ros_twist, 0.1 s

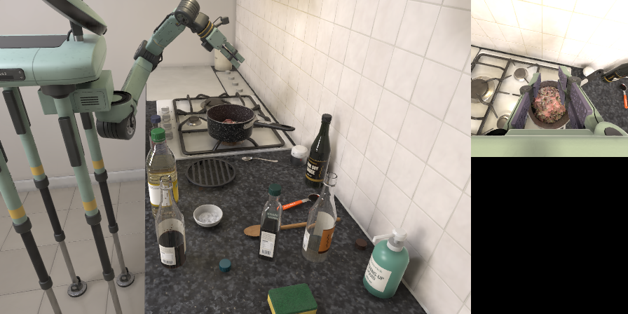R 681 45 1246, 72 7 -69, 18 -98 8, 32. Base. Camera 382 -1171 1581, 21 83 -52, 97 -23 3

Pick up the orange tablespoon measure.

twist: {linear: {x: 0.072, y: -0.198, z: -0.125}, angular: {x: 0.01, y: 0.16, z: 0.00}}
gripper: {position: 0.032}
cmd_vel: {linear: {x: 0.000, y: 0.000}, angular: {z: 0.00}}
